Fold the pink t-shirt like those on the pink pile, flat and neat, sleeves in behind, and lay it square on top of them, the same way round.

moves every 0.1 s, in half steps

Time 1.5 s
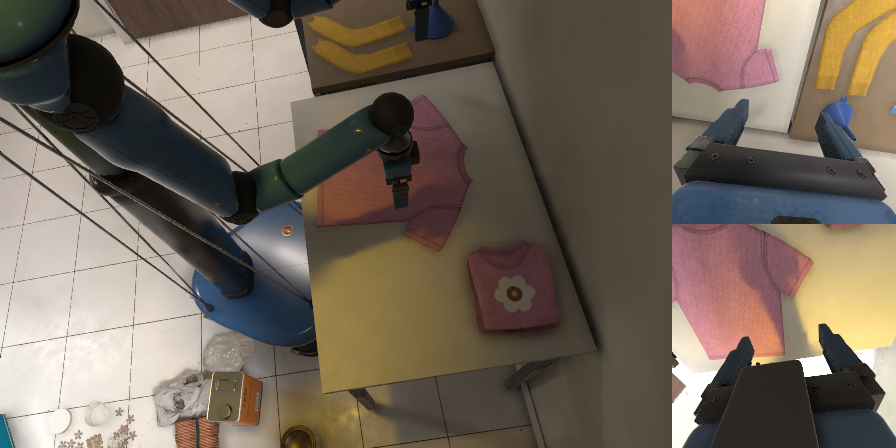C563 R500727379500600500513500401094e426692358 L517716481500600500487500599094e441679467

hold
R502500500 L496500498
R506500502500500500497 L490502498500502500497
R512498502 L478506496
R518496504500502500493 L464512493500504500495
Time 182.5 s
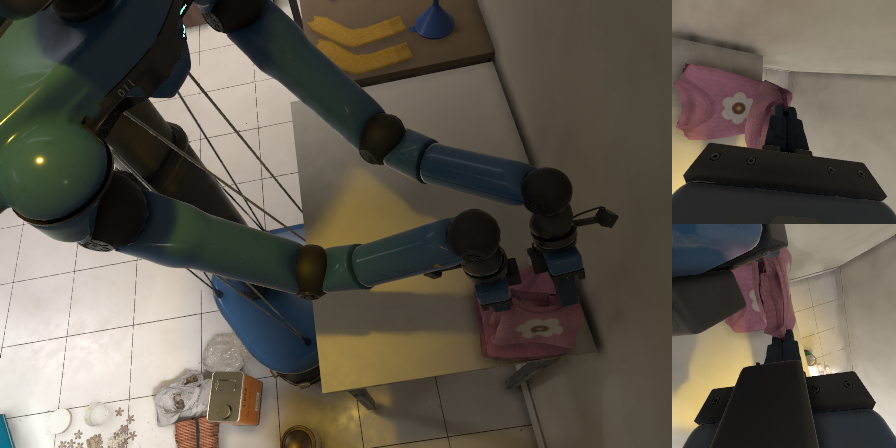C563 R543724310528594481503479402005e458710326 L572724310526582449503447416005e494696386

R500502473 L500502473501500497500
R501502475500502500500 L500500473
R498502479 L497502477
R498502479 L499502480
R499502480 L501502484
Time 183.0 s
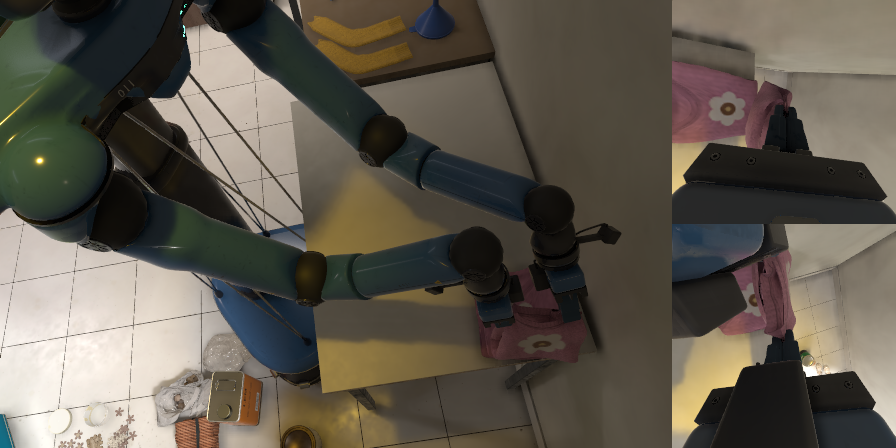C563 R543725303528594481502479402005e458710322 L572725304527582449502447415005e494692382

R499500485 L499500485
R500500491 L499500489
R500500496 L499500494
hold
hold
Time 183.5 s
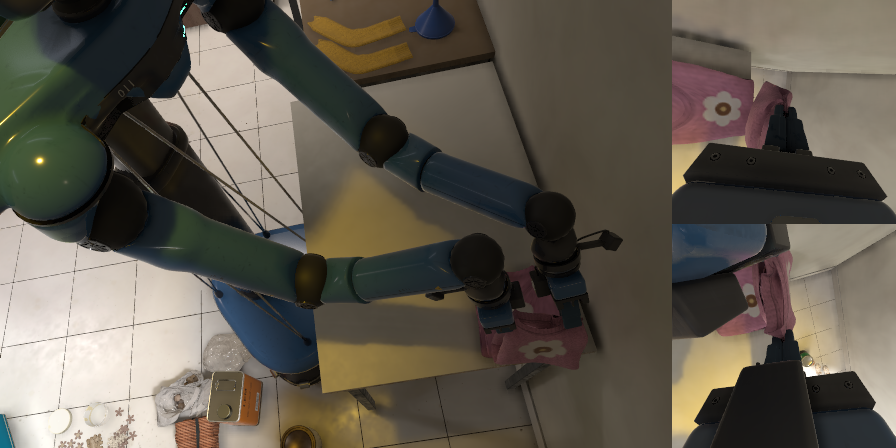C563 R543725301528594481502479402005e458709321 L572725302527582449502447415005e494690381

hold
hold
hold
hold
hold
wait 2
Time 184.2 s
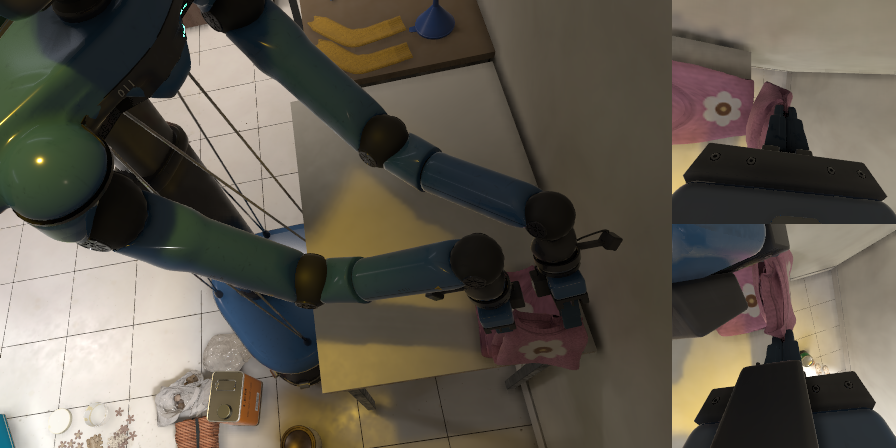C563 R543725301528594481502479402005e458709321 L572725302527582449502447415005e494690381

R497500499500498500500 L499500503500498500500
R497502499500496500500 L499502503502496499500
R499502498500496500500 L499502503502494499500
R499502498500494500500 L497500504504494500500
R497502499500492500500 L496502506504494500500
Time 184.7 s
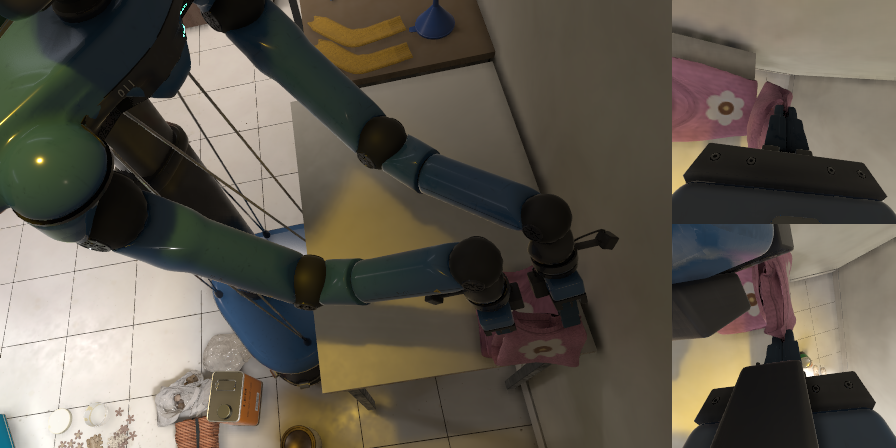C563 R543726301529594482507479402005e457710321 L572726303529583453506449414005e494690380

R497504499500492500500 L497504508504492500500
R497504499500492500500 L497504508504490500500
R497504499500492500500 L497502508504492500500
R497504499500492500500 L496504506504492500500
R499502498500492500500 L496504506504492500500
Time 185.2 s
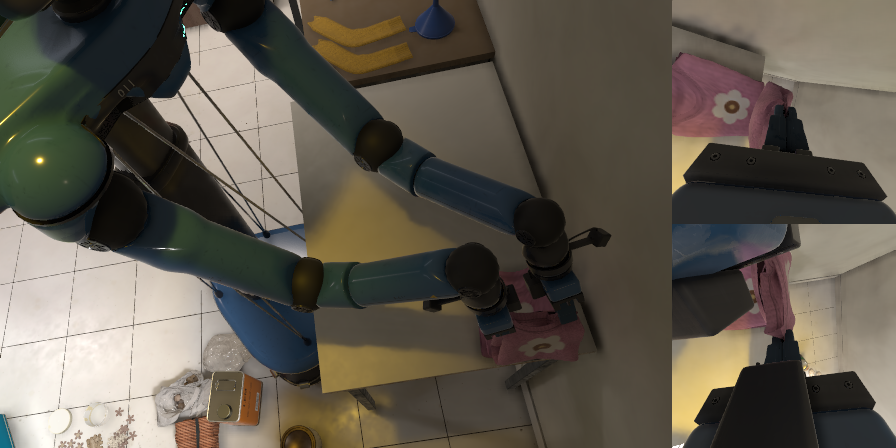C563 R543727300530594484515479403005e456711320 L571727305533585459513453413005e492692380

R499502498500492500500 L496504506505492502500
R498502501500494500500 L498504505504492503500
R498502501500494500500 L500502504503494501500
R500502500 L499502503502496499500
R499502498500498500500 L499500503
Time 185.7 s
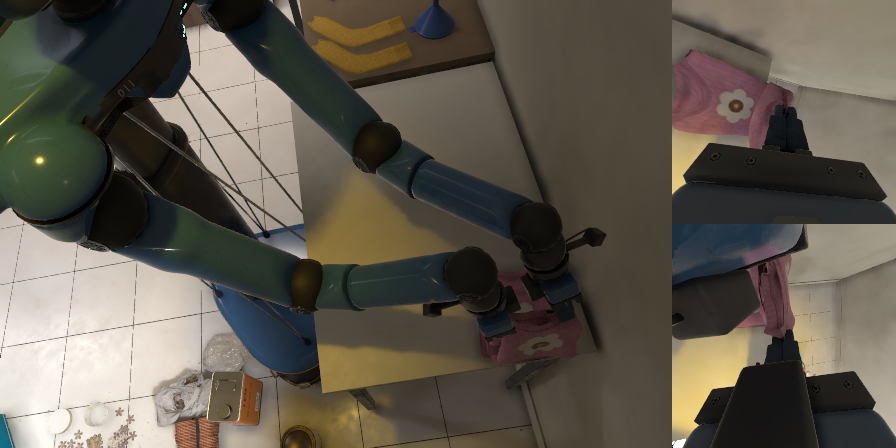C563 R543728300531594486520479404005e455711320 L571728306534587463518456412005e491692379

hold
hold
L498500501
hold
hold
